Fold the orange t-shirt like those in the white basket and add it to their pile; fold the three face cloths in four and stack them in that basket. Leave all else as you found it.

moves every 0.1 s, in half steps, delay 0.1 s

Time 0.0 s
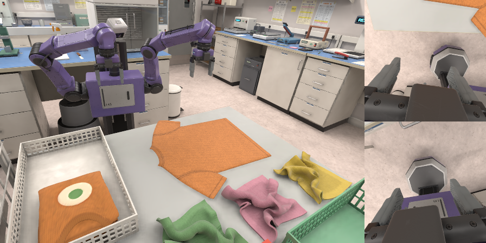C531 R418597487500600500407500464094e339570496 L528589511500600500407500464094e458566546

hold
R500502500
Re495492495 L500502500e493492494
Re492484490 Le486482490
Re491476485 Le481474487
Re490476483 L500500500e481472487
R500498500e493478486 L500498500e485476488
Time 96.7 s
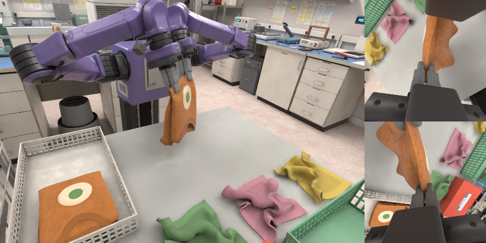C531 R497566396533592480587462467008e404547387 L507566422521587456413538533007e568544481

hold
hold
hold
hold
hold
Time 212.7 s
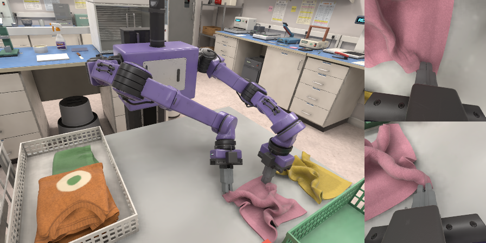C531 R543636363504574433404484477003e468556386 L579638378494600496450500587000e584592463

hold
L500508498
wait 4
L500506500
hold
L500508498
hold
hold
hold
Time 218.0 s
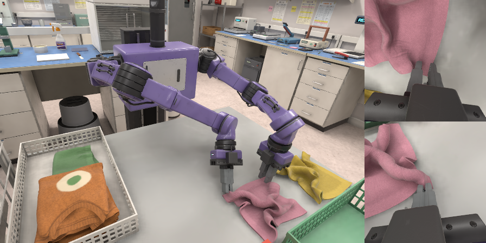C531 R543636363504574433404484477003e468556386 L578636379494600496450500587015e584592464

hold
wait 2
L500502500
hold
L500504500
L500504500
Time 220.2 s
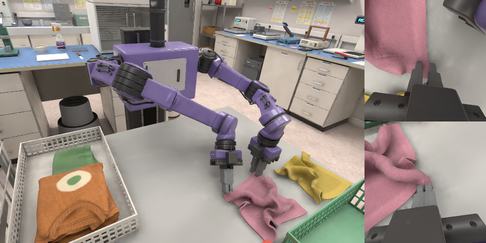C531 R543636363504574433404484477003e468556386 L573638388494600496450501586014e590593473

hold
hold
L498498501
L500492502502500500511
L500486498
L503482495502500500510
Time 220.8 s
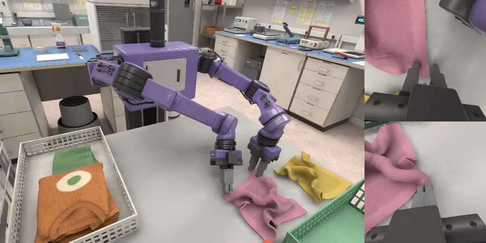C531 R543636363504574433404484477003e468556386 L573637389494600497450500586025e590593473

L504482491
L504486491
hold
hold
hold
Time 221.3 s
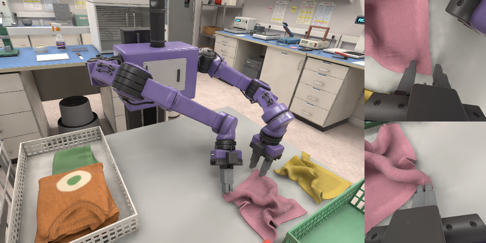C531 R543636363504574433404484477003e468556386 L574635387494600497450499587035e590591471

hold
L503502495500496500500
L506504491500492498500
L509508488501488496500
L509512488499486496500
L507514489e491512494
L503514495e493514496
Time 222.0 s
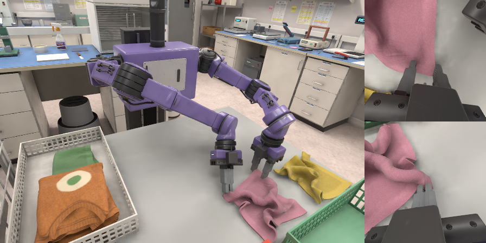C531 R543636363504574433404484477003e468556386 L576636385496600497444500583035e589591470

L500510498500498500500e496508499
L500506500e498502500
Re499506498
hold
hold
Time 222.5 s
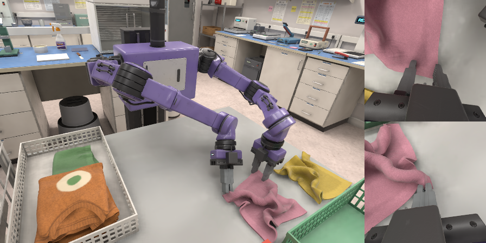C531 R543636363504574433404484477003e468556386 L576638385496600497443500582035e588592469

hold
hold
L500504500
L500506500
L500508500
L500508500
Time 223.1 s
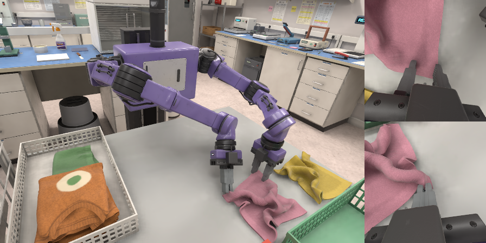C531 R543636363504574433404484477003e468556385 L576638385496600497443500582035e588592469

hold
L500508498
L501508496
L503508495500500500492
L504506493
L506508491500500500495
L507508489
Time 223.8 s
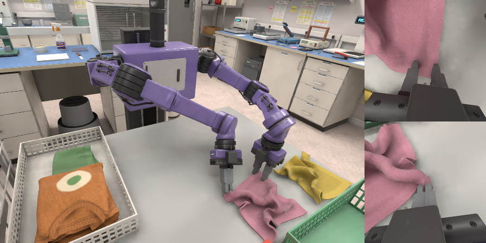C531 R543636363504574433404484477003e468556385 L576638385496600497443500582027e588592469

L506506491500500500494
L507508489
L507508489500500500494
L509508488
L507506489500500500494
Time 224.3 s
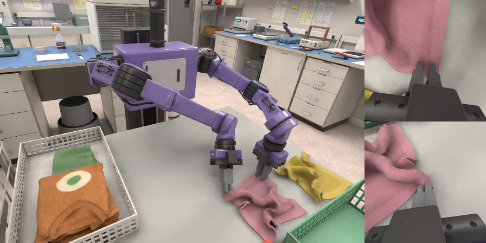C531 R543636363504574433404484477003e468556385 L577638383496600497443500582011e587591467

L506508491500500500494
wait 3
L503506497
hold
L503508497
hold
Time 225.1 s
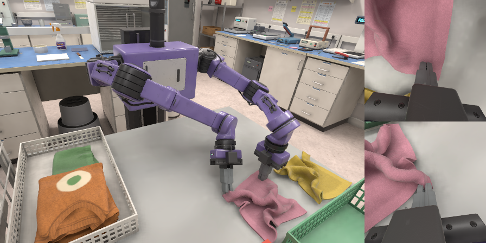C531 R543636363504574433404484477003e468556385 L578638382495600498443499582000e587591466

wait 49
L503500497499500498507
L502496499499500498520
L500492500497498497500
L497490505495498497524
L493492513491500496500
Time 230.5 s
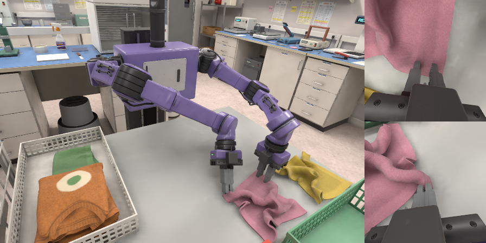C531 R543636363504574433404484477003e468556385 L578637382497600497442501582035e587591467

L490496516491500494500
L490500514493500496500
L494504509
L497504503498500500500
L500504502500500500503
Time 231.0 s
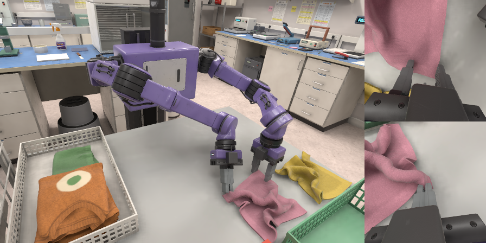C531 R543636363504574433404484477003e468556385 L576637384500600492442507581044e590591471

hold
hold
hold
L500500500500500500497
hold
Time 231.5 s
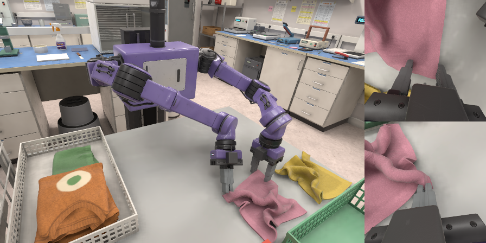C531 R543636363504574433404484477003e468556385 L576637384500600492442507581044e590591471

hold
L497498503
L496498507
L496498509
L496502507500500500503
L497504505500500500503
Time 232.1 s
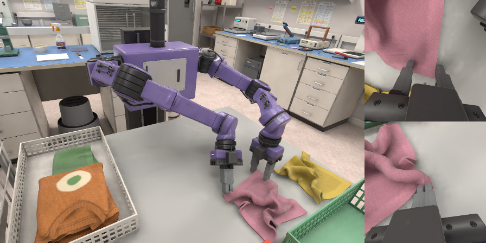C531 R543636363504574433404484477003e468556385 L576637385500600491442507581047e590591472

L498506501
hold
hold
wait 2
L500504500
L500506500
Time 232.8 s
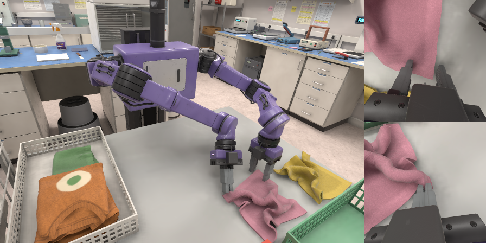C531 R543636363504574433404484477003e468556385 L576638386500600492442507581047e590592473

L500510500
L500510500
hold
hold
hold
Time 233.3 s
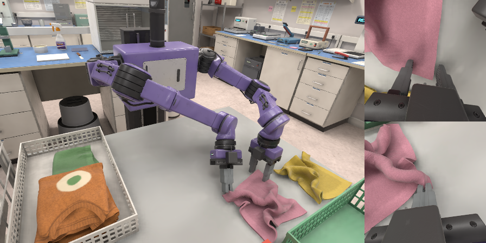C531 R543636363504574433404484477003e468556385 L576638386500600492442507581047e590592472

hold
L500508500
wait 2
L500508498
L501508496
L503508495500500500494
L504508493
L504508491498500500492
L504508491498500500500
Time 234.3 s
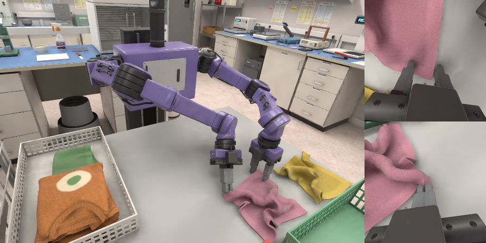C531 R543636363504574433404484477003e468556385 L576638385500600492442506581034e590591472

L504508491498500500497
L506508491
L506508491500500500495
L507508489
L506508491500500500496
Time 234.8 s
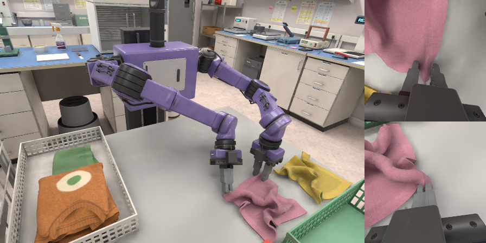C531 R543636363504574433404484477003e468556385 L577638384500600492442507581025e589591471

L506508491
L504510493500500502496
L506508491
L506508491500500500496
L507510487500500500500
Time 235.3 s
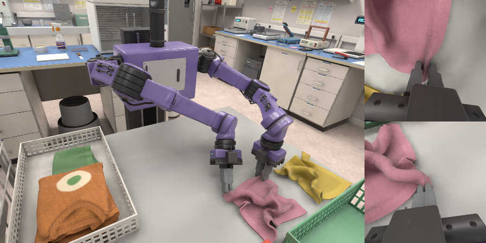C531 R543636363504574433404484477003e468556385 L578638383500600491442507581012e589591470

L507508489500500500494
L506508491500500500494
hold
hold
hold
hold
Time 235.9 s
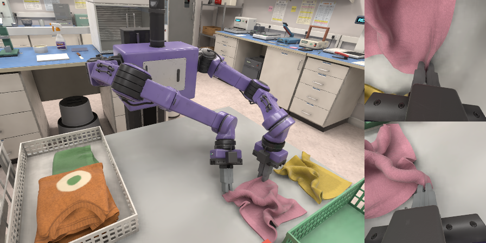C531 R543636363504574433404484477003e468556385 L578638382500600492442507581006e589591469

hold
hold
L503510497
hold
hold
L503508497
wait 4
L503510497
hold
L503508497
hold
hold
hold
L503510497
hold
L503508497
hold
hold
hold
L503510497
hold
L503508497
hold
hold
hold
L503510497
hold
L503508497
hold
hold
L503510497
hold
L503508497
hold
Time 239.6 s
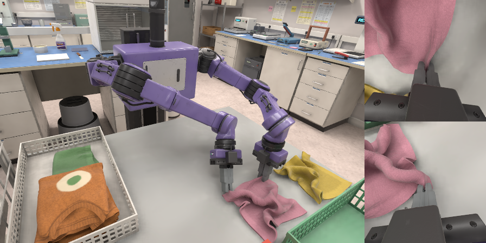C531 R543636363504574433404484477003e468556385 L578638382500600492442507581006e589590469

hold
L503510497
hold
L503508497
hold
hold
L503510497
hold
hold
L503508497
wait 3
R500490498501494504500 L503500497
R500476500502488509500 L503488497
R498460500504478516500 L500472498500502502490
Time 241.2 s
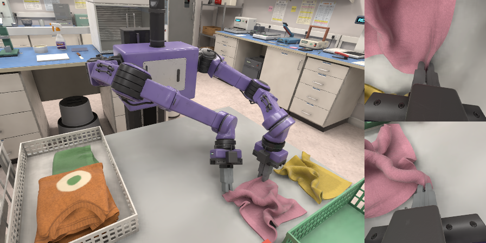C531 R543634363504574433405483475003e467555385 L578638381500600492442507581005e589590469

R493448502508470518500 L498458501
R489442503509466523500e461474482 L495450505498502500500
R486442505509464523500 L492448506e507482504
R483446504509464523500 L487452509498502500500
R481448503507464522500 L485454511498502500500
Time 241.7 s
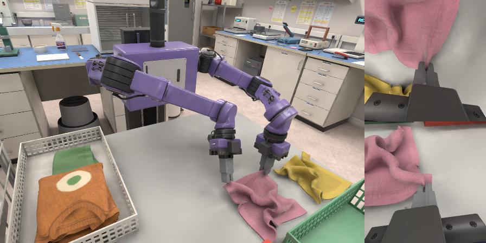C531 R541623364508579439417471453003e460550382 L577629382500600490443508582005e590586469

R476448504507464522500 L482454512498502500500
R473450508506466524500 L480456515497502497500
R471450507508466525500 L477456517497504497500
R469452509508466525500 L475458518e508484508
R469452509509464523500 L475456518499502498500e507484506
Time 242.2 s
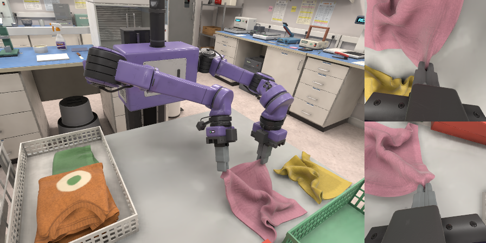C531 R535613365509583445437462432003e451544380 L573619385501599488445511583005e593581471

R466452510509464523500 L473454518496502499500
R465450509509464523500e457488491 L473454518497504497500
R464450511508464525500e460486494 L473452518496504499500
R464450511508464525500e462488494 L472452520496504499500
R464450511508466525500e464486497 L470450519496504499500
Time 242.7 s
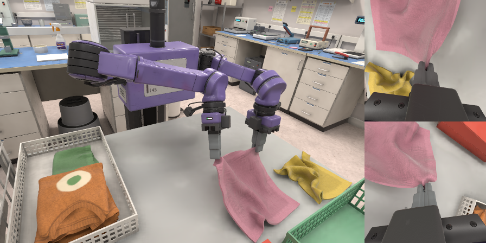C531 R528602367508587452464458417003e442541378 L567610389502599486447513584005e594577473

R462450513509466523500 L470450521494504499500
R459450514509466523500 L468450521495504497500
R457448516509464523500 L465450522
R454450517508464525500 L463448524497504497500e503472503
R452448519508464525500 L462448525496504499500e502472500
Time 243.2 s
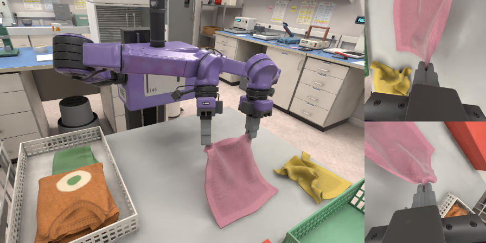C531 R520593370505591458491459409003e436538378 L561600393503598483449517584005e595572474

R449450520508464525500e478488505 L460448527494504499500e501474502
R449448522509464523500e464484505 L460448529494504499500
R446448523507466522500e463480509 L457448530494504499500
R444448527507466522500e462476513 L452448535
R440448534507468522500e461474515 L446448540497502497500
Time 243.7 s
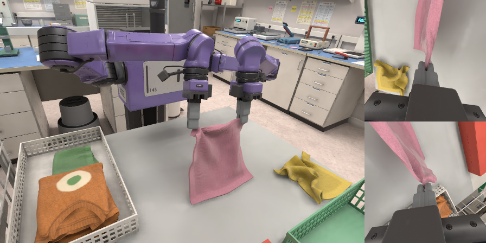C531 R510582374500593464521465409003e428534379 L553589398504598479451520585005e596566474

R434446541507468522500e456472518 L441448547497500497500
R430448546507470520500e454472519 L438448548495500497500
R438456542506474518500 L445456544
R450466533505480514500 L458466537
R470480519504488509500 L476480523
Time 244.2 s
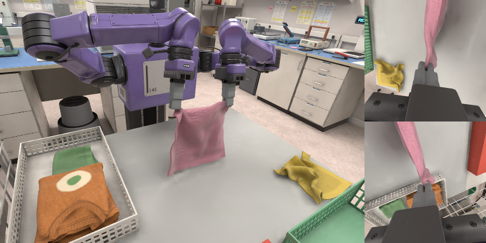C531 R497572382495594467545473415003e419529382 L541579407505597476451524584005e595556475

hold
hold
hold
hold
hold
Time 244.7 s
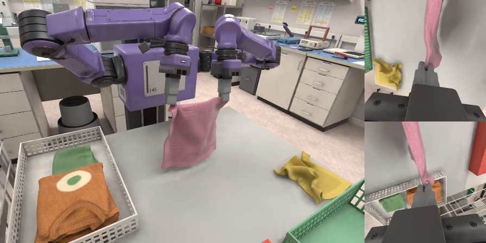C531 R494570384493595468549475416003e416528383 L538577409505597476451523584005e594553475

hold
hold
hold
hold
hold
